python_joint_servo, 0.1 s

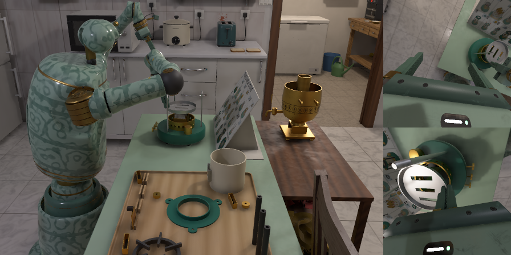R joints 119 1 -86 102 -128 117 -19, 442 65 155, 22 -3 -98, -96 16 -22, 2. L joints 163 74 -95 121 162 -135 100, 415 342 346, 42 0 -91, -1 -100 0, 110. Torso joints 178. Base. Camera 270 -1410 705, 17 90 -41, 98 -19 1
right.servo_j([2.084, 0.011, -1.506, 1.774, -2.235, 2.050, -0.334])
right.gripper.move(0.002)
left.servo_j([2.841, 1.289, -1.660, 2.113, 2.821, -2.364, 1.746])
left.gripper.move(0.110)
torso.move(0.178)
base.move(0.000, 0.000, 0.000)

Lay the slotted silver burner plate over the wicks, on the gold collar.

right.servo_j([2.067, 0.012, -1.517, 1.786, -2.250, 2.040, -0.306])
right.gripper.move(0.000)
